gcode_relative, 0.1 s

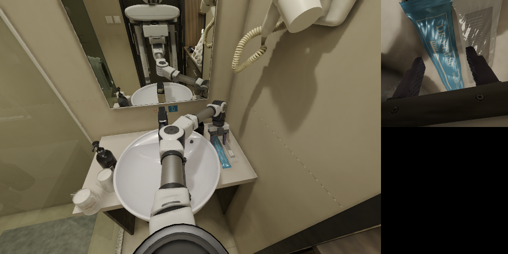R 774 -262 22, -33 -1 -94, 2 -100 0, 61. Base. Camera 253 -13 649, 74 -12 -67, -16 -99 0

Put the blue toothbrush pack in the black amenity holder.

G91 G1 X0.0 Y0.0 Z-3.1
